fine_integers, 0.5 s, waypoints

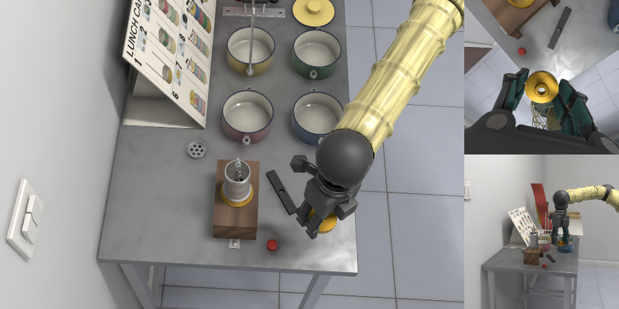R 571 -220 151, 0 1 -100, -76 -65 0, 57. Base. Camera 700 206 1157, 5 -47 -88, -99 -12 1
57098,-21999,15148,-28479,13178,70,5664,0,0,0

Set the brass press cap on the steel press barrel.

65161,-24979,23138,-31307,2981,-21,4659,16,3,-3
